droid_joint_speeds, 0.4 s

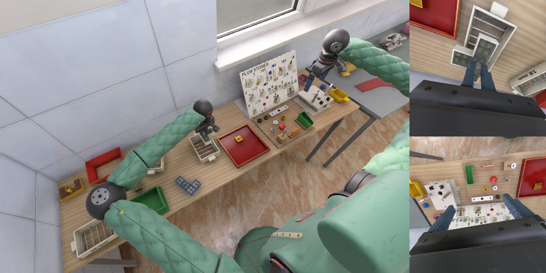R joints 153 87 -127 120 -74 111 -145, 524 -548 321, 0 0 -100, 0 100 0, 110. L joints 99 29 -95 107 -91 85 -104, 739 -14 149, 14 0 -99, 3 100 0, 15. Torso joints 534. Base. Camera 216 272 958, 50 -28 -82, -58 -81 -8

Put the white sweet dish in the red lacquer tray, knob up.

[0.00, 0.00, 0.00, 0.00, 0.00, 0.00, 0.00, 0.00, 0.00, -0.20, -0.02, 0.39, -0.04, 0.00, 0.64, 0.99, 0.001, 0.000, 0.000, 0.000]
